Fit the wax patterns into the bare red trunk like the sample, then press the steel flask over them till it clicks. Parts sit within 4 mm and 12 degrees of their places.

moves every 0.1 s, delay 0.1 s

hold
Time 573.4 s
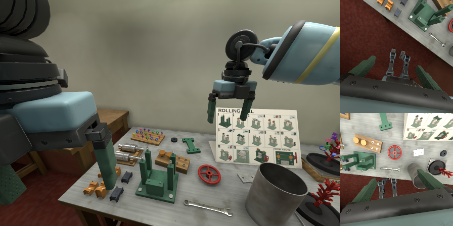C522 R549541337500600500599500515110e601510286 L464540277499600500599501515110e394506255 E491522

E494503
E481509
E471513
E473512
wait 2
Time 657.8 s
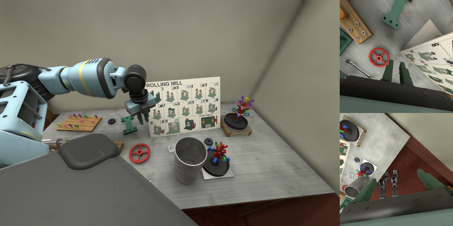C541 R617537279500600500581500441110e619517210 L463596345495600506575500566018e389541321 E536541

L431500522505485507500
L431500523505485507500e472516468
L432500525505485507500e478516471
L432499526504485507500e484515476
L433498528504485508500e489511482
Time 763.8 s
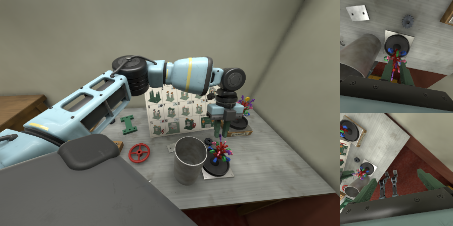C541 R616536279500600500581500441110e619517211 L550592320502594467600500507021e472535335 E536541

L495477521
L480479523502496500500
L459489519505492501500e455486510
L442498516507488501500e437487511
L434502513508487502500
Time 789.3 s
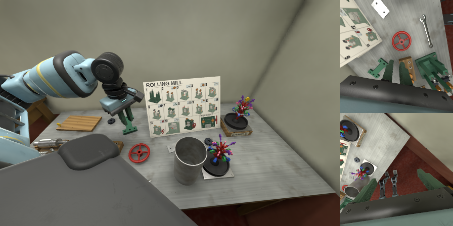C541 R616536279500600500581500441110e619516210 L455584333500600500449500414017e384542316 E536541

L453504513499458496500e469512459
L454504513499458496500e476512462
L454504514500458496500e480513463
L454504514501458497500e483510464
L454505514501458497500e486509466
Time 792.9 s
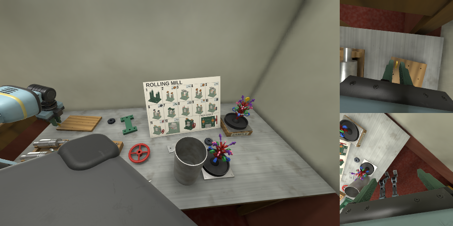C541 R616536279500600500581500441110e619516210 L336621364467594501507501600017e366553289 E536541

L500505500
hold
hold
L500500500500500500483
hold
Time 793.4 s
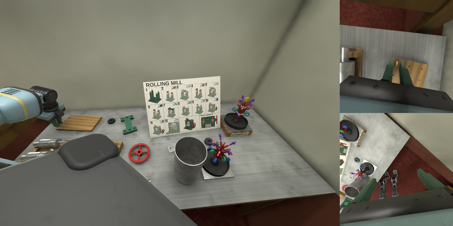C541 R616536279500600500581500441110e619516210 L336622364467595501507501600017e366553289 E536541

hold
hold
hold
hold
L500493500
L500485500
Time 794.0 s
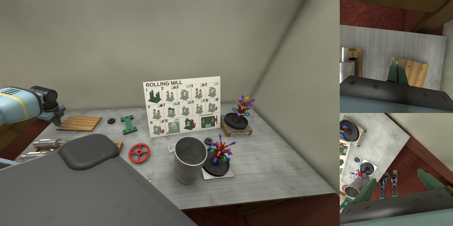C541 R616536279500600500581500441110e619516210 L336621364467595501507501600002e366553289 E536541

L500474499
L501464499500501500500
L507453498499503499500e497498493
L516447496499507500500
L532452493500513500500
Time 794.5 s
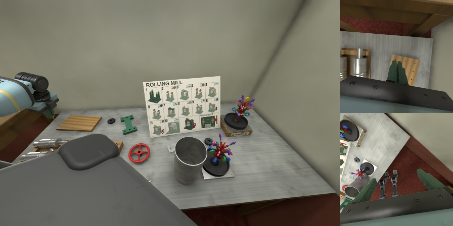C541 R616536279500600500581500441110e619516210 L340601364468595503512501599002e365551285 E536541

L547461490500519500500
L557474487500523500500e495503483
L563484486499525500500e496504484
L565489486499526500500e497504488
L566490486500527500500
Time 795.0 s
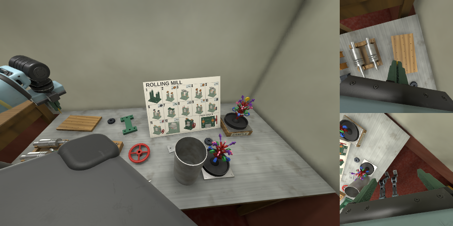C541 R616536279500600500581500441110e619516210 L366587358470594514546501589002e362552278 E536541

L567491485500527499500e499492497
L568491485499527499500e501491505
L568491485499527499500e503495512
L568491485499527499500e504497517
L568491485500527499500e507496523
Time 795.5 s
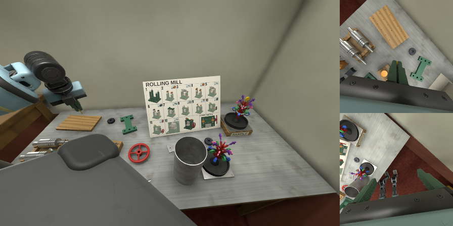C541 R616535279500600500581500441110e619516210 L400581350481594527583501556002e362549278 E536541

L568493484499527499500e510497530
L569493484499527499500e514495536
L569493484500527500500e518492541
L569495483500527500500
L569494483499528499500
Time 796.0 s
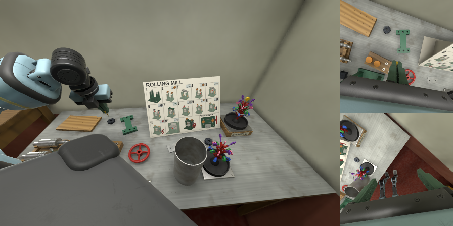C541 R616536279500600500581500441110e619516210 L436577342495594532599502511002e368546295 E536541

L568495483499527499500
L568496482499527499500
L568496482500527500500e546487547
L568496483500527500500e550485543
L567497483500527499500e554487537
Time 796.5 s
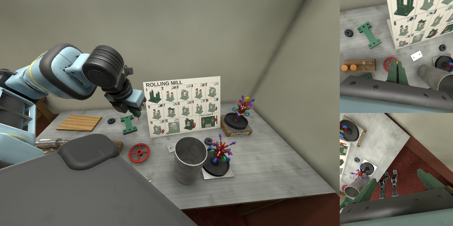C541 R617536279501600500581500441110e619516210 L476575332513595529590501457002e394539325 E536541

L567498482499527499500e557490532
L567498482500526500500e560490528
L567497482500526500500e561490522
L566499482500527499500
L566499482500527499500
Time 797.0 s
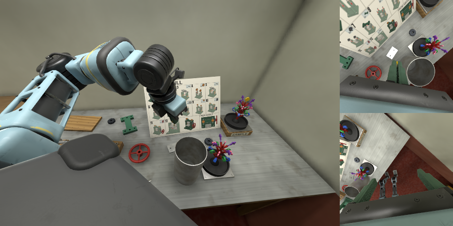C541 R617536279500600500581500441110e619516210 L512574322525595519559501419002e427534339 E536541

L565499482500526499500
L565499482500526500500e559500502
L562502483500525500500e554500498
L556507485500523499500e548504495
L539517491500516499500
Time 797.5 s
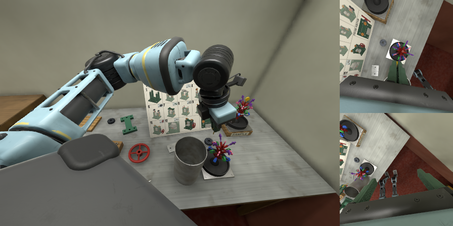C541 R616536279500600500581500441110e619516210 L545575313530595505515500401002e458534339 E536541

L522526496500509499500
L509523500
L502516500500501500500
L500508500
hold
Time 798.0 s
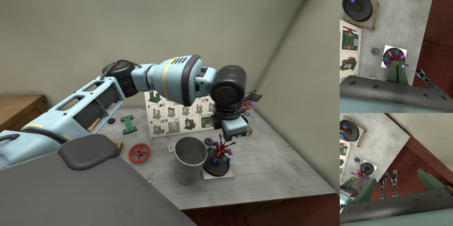C541 R616535279500600500581500441110e619516210 L551584311531595502507500400002e463539338 E536541

hold
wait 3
L500502500
L500504500
L500505500
L500504500
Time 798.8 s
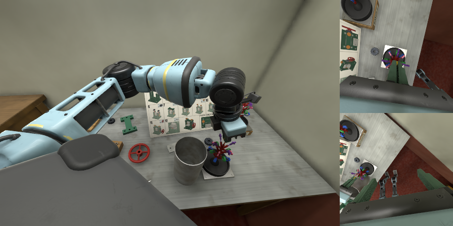C541 R616536279500600500581500441110e619516210 L551585311531595502507500400002e463540338 E536541

L500503500
L500503500
L500503500
L500504500
L500505500
